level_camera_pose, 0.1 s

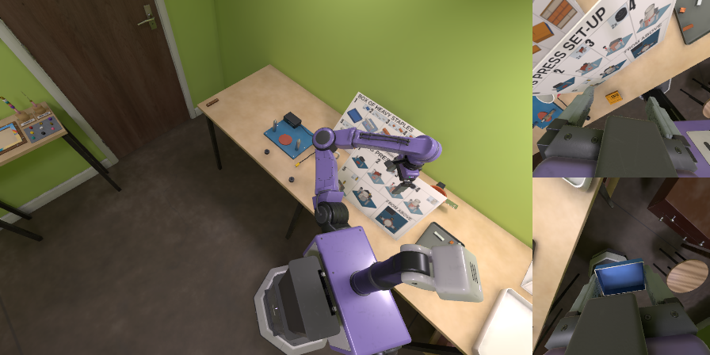R 685 964 -154, 0 100 0, -7 0 -100, 75. L 551 836 490, 0 100 0, -4 0 -100, 94. Base. Camera 1145, 4 86 50, 100 -5 0
R671741211500600500493500400075 L638709373500600500496500400094 B500500500

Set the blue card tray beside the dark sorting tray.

R671741212500600500493500400071 B508500571
